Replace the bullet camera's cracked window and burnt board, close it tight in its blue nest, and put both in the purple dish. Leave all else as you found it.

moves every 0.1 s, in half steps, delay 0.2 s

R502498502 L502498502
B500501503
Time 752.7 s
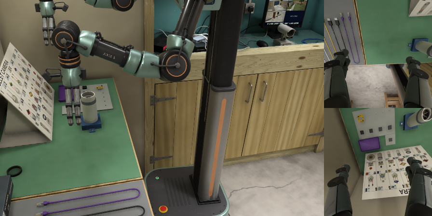C532 R387616576500600500515500401126t500425646i512574647m488574647e459582599 L436634464500600500485500599126t500575645i512426647m488426647e511601474

B500504511
R504498502 B500508523
L504498498 B500512535
B500516546
B500520556
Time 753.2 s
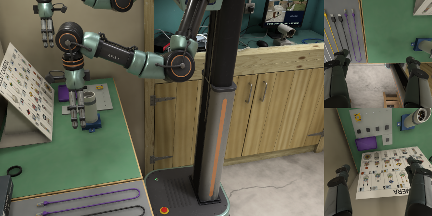C532 R388616565500600500521500402126t500425646i512574647m488574647e459582592 L443633456500600500479500598126t500575645i512426647m488426647e517601470

B500523564
B500526572
B500527577
B500528579
B499529584
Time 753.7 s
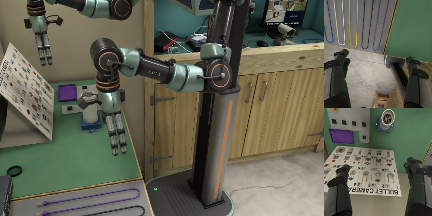C532 R397616517500600500543500410126t500425646i512574647m488574647e460582560 L477634423500600500457500590126t500575645i512426647m488426647e545601455

B499529581
B499529582
B499527576
B499525572
B500522564
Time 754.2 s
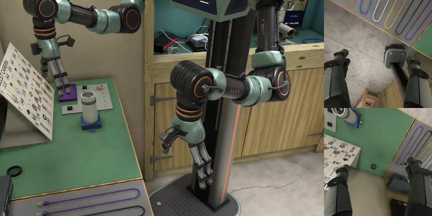C532 R422616467500600500566500424126t500425646i512574647m488574647e469582529 L523634398500600500435500576126t500575645i512426647m488426647e577601448

B500519556
B500516547
B500513537
B501509526
B500505513
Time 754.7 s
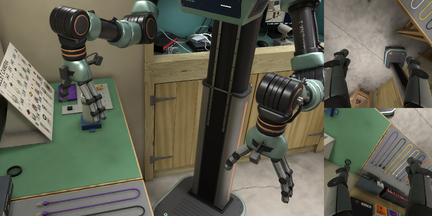C532 R451616433500600500581500441126t500425646i512574647m488574647e486582501 L565634388500600500420500559126t500575645i512426647m488426647e610601448

hold
hold
hold
hold
hold
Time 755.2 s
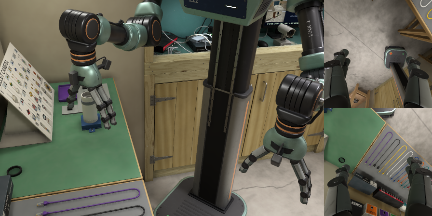C532 R454616430500600500582500443126t500425646i512574647m488574647e488582498 L569634388500600500418500558126t500575645i512426647m488426647e613601449

R502498504500504500500t500501500i500499500m500499500
R496504522500522500500t500509500i500491500m500491500
R490510539500540500500t500512500i500488500m500488500
R490510535500536500500t500511500i500489500m500489500 L497496506
Rt500508499i500490499m500490499
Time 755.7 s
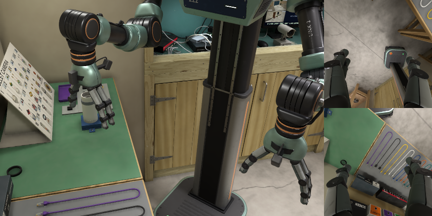C532 R454617433500600500573500431116t500433646i512566647m488566647e488585500 L570634387500600500418500558126t500575645i512426647m488426647e614601449

Rt500507500i500489500m500489500
Rt500506500i500489500m500489500
Rt500506500i500488500m500488500
R500498504t500507500i500496500m500496500
Rt500508500i500496500m500496500
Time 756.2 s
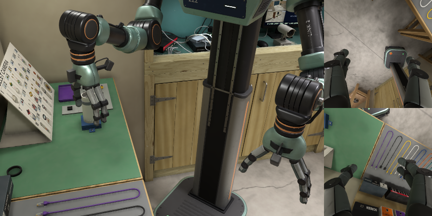C532 R453618435500600500568500426088t500444646i512550647m488550647e488586501 L570634387500600500418500558126t500575645i512426647m488426647e613601449

Rt500508500i500497500m500497500
Rt500501500i500496500m500496500
Rt500514500i500485499m500485499
Rt500502500i500499500m500499500
Rt500502500i500499500m500499500
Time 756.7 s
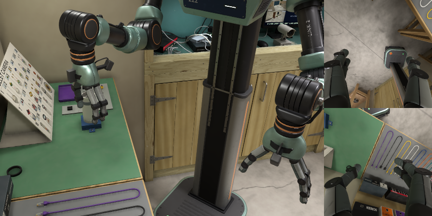C532 R453618435500600500568500426072t500453646i512542647m488542647e488586501 L569634387500600500418500558126t500575645i512426647m488426647e613601449

R491506511498512500500i500506500m500506500
R478520522498530500500
R460534534500550500500
R449542543500566500500
R445548548500574500500
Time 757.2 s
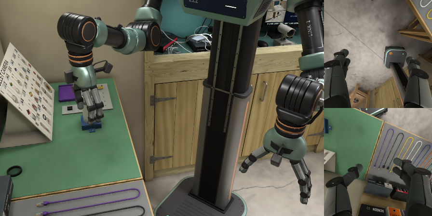C532 R449621438500600500553500415071t500455646i512543647m488543647e486589504 L570634387500600500418500558126t500575645i512426647m488426647e613601449

R446548551498576500500
R450546555498578500500
R454540557500578500500
R459534562500582500500
R463528564500584500500
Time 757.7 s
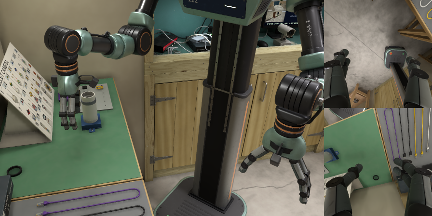C532 R436634451500600500487500401071t500455646i512544646m488544646e478596516 L569634387500600500418500558126t500575645i512426647m488426647e614601449

R468524569500584500500
R472520573500586500500
R478516574500584500500
R480514574500584500500
R482514576500586500500
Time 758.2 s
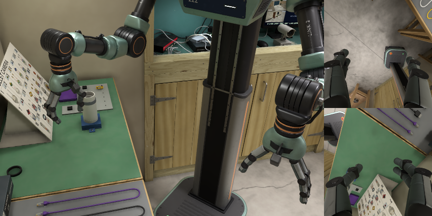C532 R428640467500600500427500431071t500455646i512544646m488544646e474602528 L569634387500600500418500558126t500575645i512426647m488426647e614601449

R482512576500586500500
R484512577500584500500
R488512577500584500500
R493510580500586500500
R499508580500586500500
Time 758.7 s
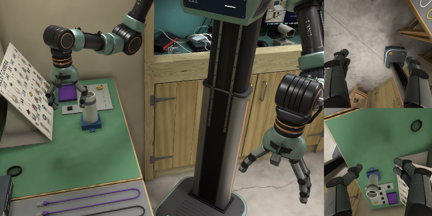C532 R423644488499600500400500508071t500455646i512544646m488544646e468607551 L569634387500600500418500558126t500575645i512426647m488426647e613601449

R505506583498584498500
R511504584498584498500
R515502584500582500500
R519502585500582500500
R519502583500580500500
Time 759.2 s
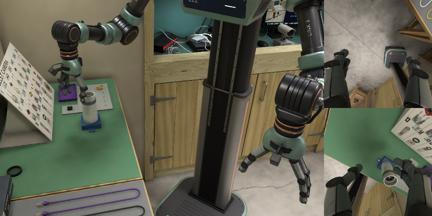C532 R425646509500600499432500574071t500455646i512544646m488544646e463604577 L569634388500600500418500558126t500575645i512426647m488426647e613601449

R519502585500580498500
R518500572500570498500
R516500558500558498500
R510500535500536500500
R504500517500516500500
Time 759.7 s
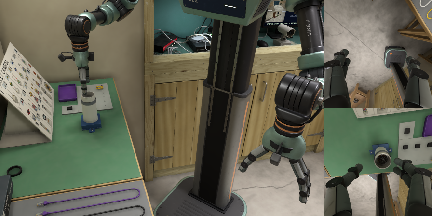C532 R429646527500600500489500599071t500455646i512544646m488544646e455586603 L569633388500600500418500558126t500575645i512426647m488426647e613601449

hold
hold
hold
hold
hold
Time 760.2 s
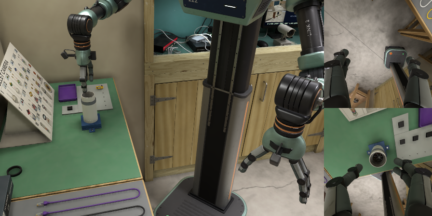C532 R430647529500600500496500600071t500455646i512544646m488544646e454583605 L569634387500600500418500558126t500575645i512426647m488426647e613601449

hold
hold
R502496502
R502496504
hold
hold
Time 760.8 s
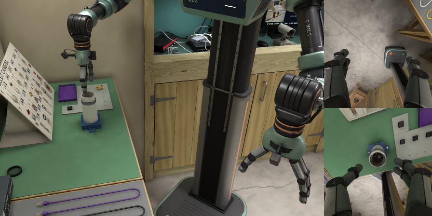C532 R430646529500600500496500600071t500455646i512544646m488544646e453582606 L569634387500600500418500558126t500575645i512426647m488426647e613601449

R502502502
R502520500
R502542500500502500500
R502554500
R502556500
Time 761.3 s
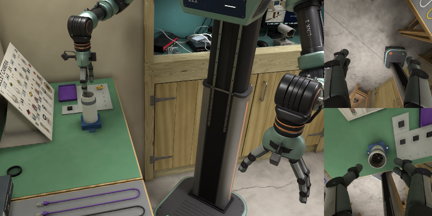C532 R430651529500600500496500600071t500455646i512544646m488544646e457587604 L569634388500600500418500558126t500575645i512426647m488426647e613601449

R502554500
R502548502
R502528502
hold
hold
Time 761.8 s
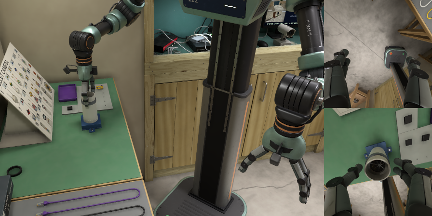C532 R430664529500600500496500600071t500455646i512544646m488544646e466596600 L569634388500600500418500558126t500575645i512426647m488426647e613601449

R502498502
Rt500503499i500496500m500496500
Rt500511499i500488500m500488500
Rt500512500i500488500m500488500
Rt500512500i500488500m500488500
Rt500502500i500500499m500500499
Rt500511497i500493498m500494498
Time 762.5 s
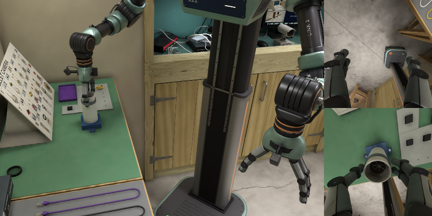C532 R430664529500600500496500600053t500464646i512534647m488534647e466596600 L569634388500600500418500558126t500575645i512426647m488426647e613601449

Rt500522494i500485497m500486497
Rt500526492i500481496m500481496
R502498502500492500500t500528491i500478495m500478495
R502498502500452500500i500478495m500478495
R502498502500408500500
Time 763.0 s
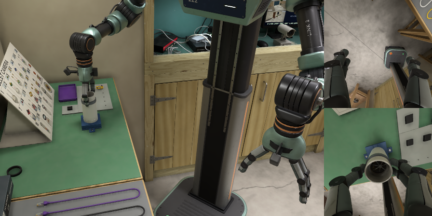C532 R430664529500600500496500600050t500466645i512534646m488533646e466596600 L569634388500600500418500558126t500575645i512426647m488426647e613601449

R502498502500386500500
R502498502500378500500
R502498502500376500500
R502498504500378502500
R502498504500380502500
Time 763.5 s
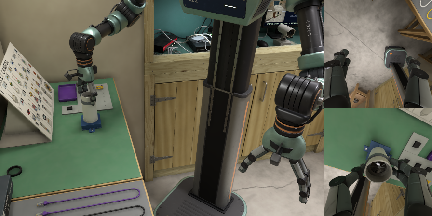C532 R430664529500600500422500563050t500466645i512533646m488533646e466596600 L569634388500600500418500558126t500575645i512426647m488426647e613601449

R502496504500378500500
R502498504500380500500
R502498504500380500500
R502498502500378500500
R502498502500382500500
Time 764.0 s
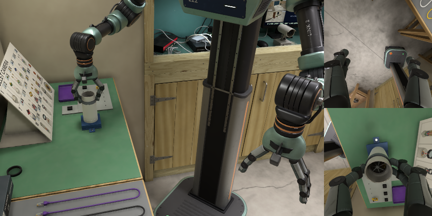C532 R430664530500600499408499462050t500466645i512533646m488533646e466596601 L569634387500600500418500558126t500575645i512426647m488426647e613601449

R500498502500380500500
R500498504502380500500
R500498504502380500500
R500498502502380500500
R500498502500378500500
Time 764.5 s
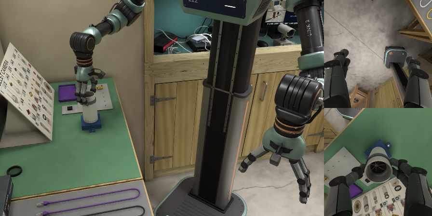C532 R430664530500600499478499402050t500466645i512533646m488533646e465595601 L569634387500600500418500558126t500575645i512426647m488426647e613601449

R500498502500378500500
R500498504502378502500
R500498502502378502500
R500498502502378502500
R500498502500380500500
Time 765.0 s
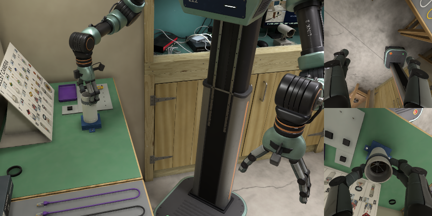C532 R430664530500600499582500442050t500466645i512533646m488533646e465596601 L569634387500600500418500558126t500575645i512426647m488426647e613601449

R500498502500380500500
R500498500500380502500
R502498500500380502500
R502498500500388502500
R502498502500426502500
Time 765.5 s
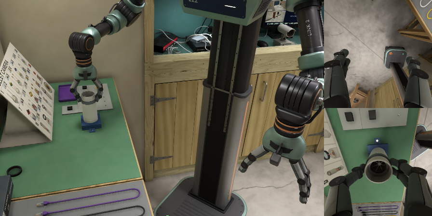C532 R430664529500600500590500544050t500466645i512533646m488533646e465596600 L569634388500600500418500558126t500575645i512426647m488426647e613601449

hold
hold
R502498502500500500500
hold
Rt500521495i500483497m500483497
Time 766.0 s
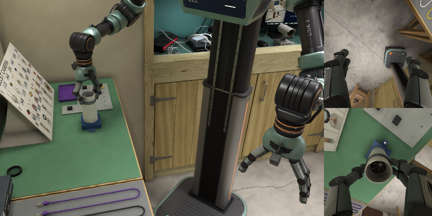C532 R430663529500600500564500577050t500466645i512533646m488533646e466596600 L569634387500600500418500558126t500575645i512426647m488426647e613601449

R500498502500498500500t500507499i500494499m500494499
Rt500499500i500501500m500501500
Rt500498500i500502500m500502500
R502498502500510500500t500497500i500503500m500503500
R502498502500548500500t500497500i500503500m500504500
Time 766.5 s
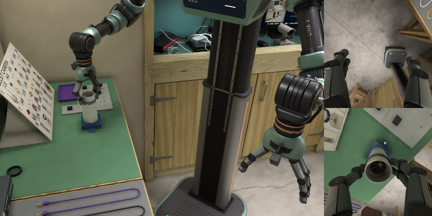C532 R430663529500600500563500578053t500464645i512535646m488534646e465596600 L569634388500600500418500558126t500575645i512426647m488426647e613601449

R502498502500590500500i500503500m500503500
R502498502500612500500
R502498502500620500500
R500498502500618500500
R500498504500616500500t500499500i500501500
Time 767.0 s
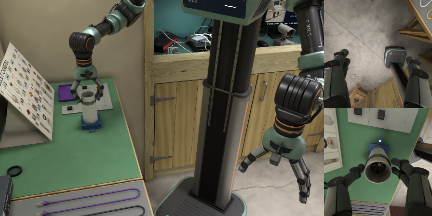C532 R430663530500600500597500525060t500461645i512538646m488538646e466596600 L569634388500600500418500558126t500575645i512426647m488426647e613601449

R502498504498618500500m500501500
R504498502498620500500
R504498502500620500500
R502498500500620500500
R502498500500622500500
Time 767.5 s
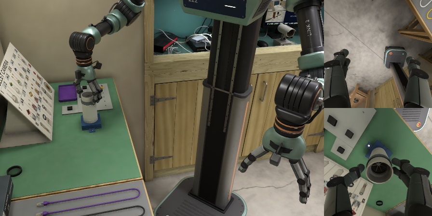C532 R430663530500600499571500429061t500460645i512539646m488539646e465595601 L569634388500600500418500558126t500575645i512426647m488426647e613601449

R502498502500620500500
R504498502500616500500
R504500502500618500500
R504500502498618500500
R502498500498620500500
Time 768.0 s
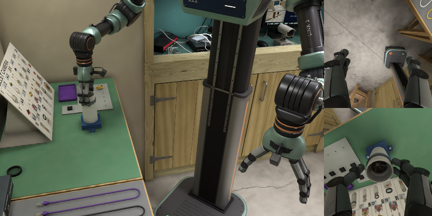C532 R430663530500600500473500404062t500460645i512539646m488539646e466596601 L569634387500600500418500558126t500575645i512426647m488426647e613601449

R502498500500620500500
R502498500500618500500
R502498500500618500500
R500498500500620500500
R500498500500620500500
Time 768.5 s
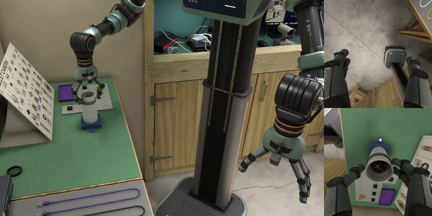C532 R430663530500600500403500476062t500460645i512539646m488539646e466596601 L569634388500600500418500558126t500575645i512426647m488426647e613601449

R500498502498620500500
R502498500498618500500
R502498502500620500500
R500498500500620500500
R500498502500620500500
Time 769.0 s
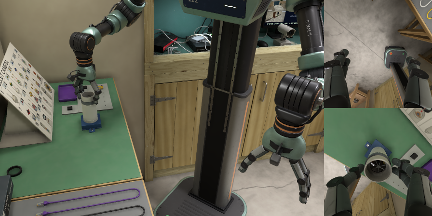C532 R430663529500600499432501573062t500460645i512539646m488539646e466596600 L569634388500600500418500558126t500575645i512426647m488426647e613601449

R500498502500616500500
R500498502500586500500
R500498502500540500500
hold
hold
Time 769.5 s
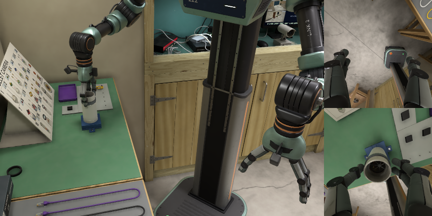C532 R430663529500600500515500599062t500460645i512539646m488539646e466596600 L569634388500600500418500558126t500575645i512426647m488426647e613601449

Rt500502500i500498500m500498500
Rt500510500i500490500m500490500
Rt500505500i500497500m500497500
Rt500513498i500491499m500491499
Rt500521494i500486497m500485497
Rt500526493i500481496m500480496
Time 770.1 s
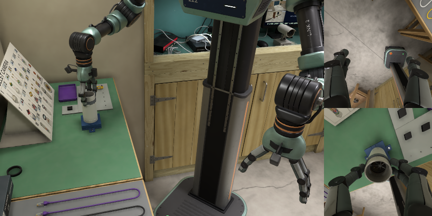C532 R430663529500600500516500599054t500464645i512535646m488535646e466596600 L569634387500600500418500558126t500575645i512426647m488426647e613601449

hold
R504498502500466500500t500527492i500478495m500477495
R504498500500420500500
R504498502500390500500
R502498502500382500500
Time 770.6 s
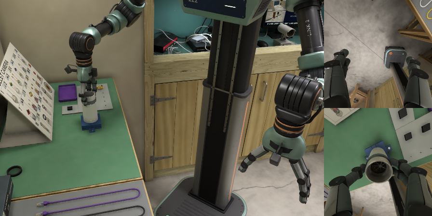C532 R430663529500600500500500600050t500466645i512533646m488534646e466596600 L569634388500600500418500558126t500575645i512426647m488426647e613601449

R502498502500382502500
R502498502500380502500
R504498504500382500500
R502498504500380500500
R502498504500382500500
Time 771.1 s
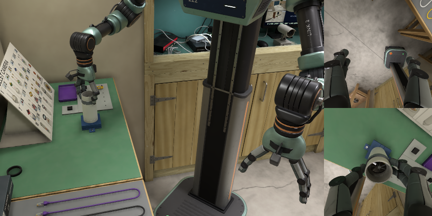C532 R430663529499600500414500551050t500466645i512533646m488534646e466596600 L569634388500600500418500558126t500575645i512426647m488426647e613601449

R502498504500380500500
R502498504500382500500
R502500504500380500500
R502500502502380500500
R500498502502380500500
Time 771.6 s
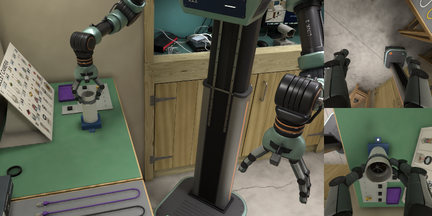C532 R430663530500600499413499451050t500466645i512533646m488534646e465595601 L569634387500600500418500558126t500575645i512426647m488426647e613601449

R500498504502380500500
R500498504500378500500
R500498504500382500500
R500498504502380500500
R500498502502380500500
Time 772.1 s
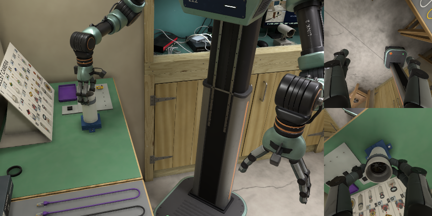C532 R430663530500600499500499400050t500466645i512533646m488534646e465595602 L569634387500600500418500558126t500575645i512426647m488426647e613601449

R500498502502380500500
R500498502502380502500
R500498502502380502500
R500498500500382502500
R500498500500382500500
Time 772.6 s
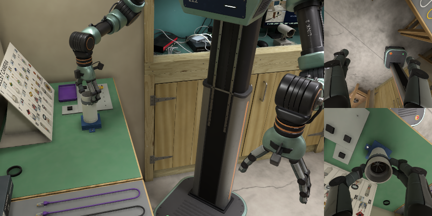C532 R430663530500600499587500451050t500466645i512533646m488534646e465595601 L569634387500600500418500558126t500575645i512426647m488426647e613601449

R500498502500380500500
R500498500500382502500
R502498500500380502500
R504498500500402502500
R502498502500446502500
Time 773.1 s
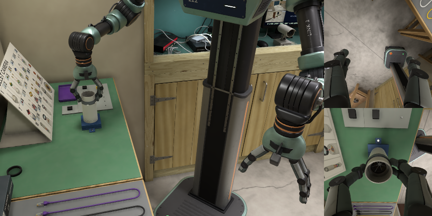C532 R429663530501600499591500542050t500466645i512533646m488534646e465595601 L569634387500600500418500558126t500575645i512426647m488426647e613601449

hold
R502498502500498500500
hold
hold
hold
